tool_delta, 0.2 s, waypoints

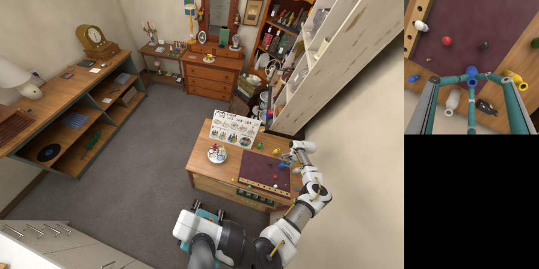R 689 1085 416, 0 100 0, 29 0 96, 15, tips 0 -12 198, 13 8 199, -13 8 199. Base. Camera 1977, -1 84 55, 100 1 0

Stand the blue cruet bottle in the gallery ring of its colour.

R519497463500500507485t500519493i476485489m525485489 B500500500
